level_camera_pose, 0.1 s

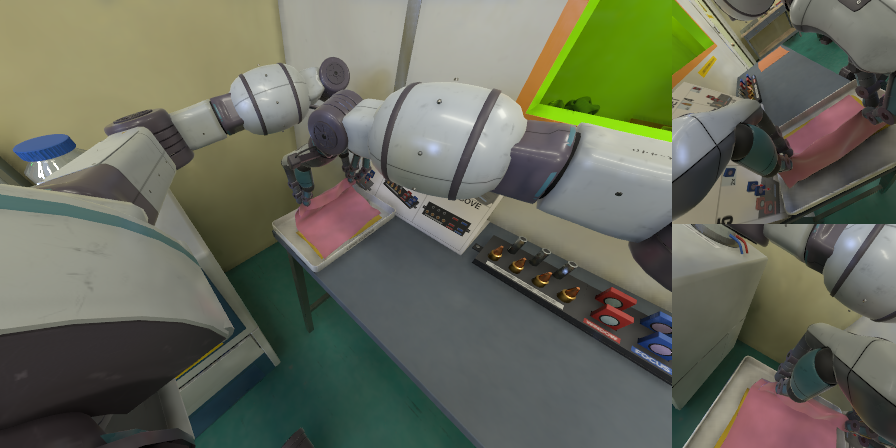R -87 372 473, 0 100 1, -66 0 76, 0, tips 21 46 154, 30 63 155, 5 60 155. L 47 373 584, -1 100 1, -66 -1 75, 0, tips 21 -46 154, 30 -64 155, 5 -63 156. Base. Head 48 45. Camera 486, 0 71 71, 100 0 0
R478593368500600501434500576000t500500500i500500500m500500500 L512593396499600501434499575000t500500500i500500500m500500500 B500500500 E500500

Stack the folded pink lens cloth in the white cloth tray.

R480595367t501511497i499492497m500498499 L513595395499600501434499575000t502486496i499510496m501504498
